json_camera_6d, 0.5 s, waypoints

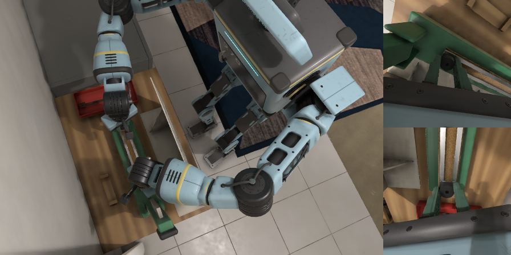R -245 -8 1199, -11 31 94, -77 57 -28, 25. L -159 194 1144, -12 32 94, -62 -76 19, 25. Base. Camera 1264, 12 -31 -94
{"right": {"position": [-0.245, -0.008, 1.199], "rotation": [0.628, 0.758, -0.176, -0.770, 0.573, -0.281], "gripper": 0.025}, "left": {"position": [-0.159, 0.194, 1.144], "rotation": [-0.775, 0.562, -0.289, -0.621, -0.761, 0.187], "gripper": 0.025}, "base": [0.000, 0.000, 0.000]}

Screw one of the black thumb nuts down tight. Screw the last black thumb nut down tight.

{"right": {"position": [-0.245, -0.008, 1.199], "rotation": [-0.418, 0.847, -0.328, -0.902, -0.431, 0.035], "gripper": 0.000}, "left": {"position": [-0.159, 0.194, 1.144], "rotation": [-0.899, -0.435, 0.039, 0.422, -0.840, 0.341], "gripper": 0.000}, "base": [0.000, 0.000, 0.000]}
